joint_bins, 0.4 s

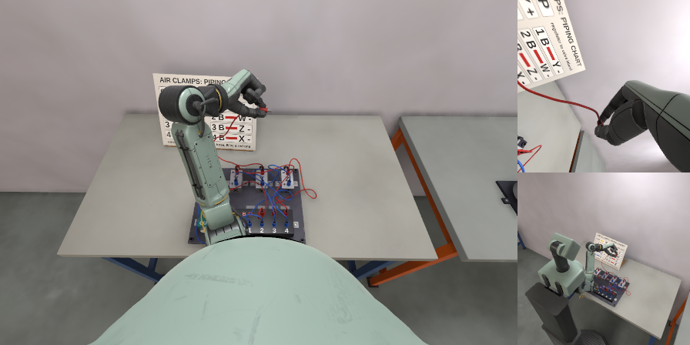R joints -21 29 126 -55 -100 -25, 620 -5 368, 14 -70 -70, 97 -5 25, 1, tips 20 42 149, 21 70 151, 8 54 76, -13 52 68. Torso joints 703. Base. Head 0 56. Camera 101 0 811, 56 0 -83, 0 -100 0

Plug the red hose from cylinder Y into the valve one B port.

146 108 150 194 118 162 0 128 133 126 129 123 125 128 128 128 128 128 128 128 128 128 128 128 128
